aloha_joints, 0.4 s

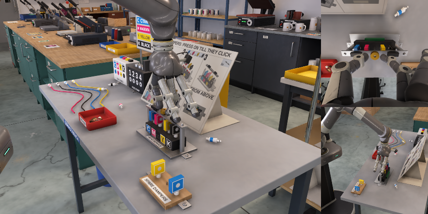R joints -46 31 -26 91 -5 72 64, 583 256 1003, 0 -1 -100, 36 -93 1, 32, tips 0 -29 176, 30 125 157, 0 27 178, -30 124 158. Torso joints 735. Camera 463 -561 1332, 12 92 -37, 99 -14 -2
[-0.794, 0.543, -0.460, 1.586, -0.094, 1.263, 1.117, 0.21, 0.000, -0.029, 0.176, 0.030, 0.125, 0.157, 0.000, 0.027, 0.178, -0.030, 0.124, 0.158, 0.735]

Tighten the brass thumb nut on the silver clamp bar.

[-0.637, 0.516, -0.250, 1.584, -0.203, 1.245, 0.330, 0.21, 0.000, -0.028, 0.176, 0.030, 0.124, 0.157, 0.000, 0.027, 0.178, -0.030, 0.125, 0.157, 0.735]
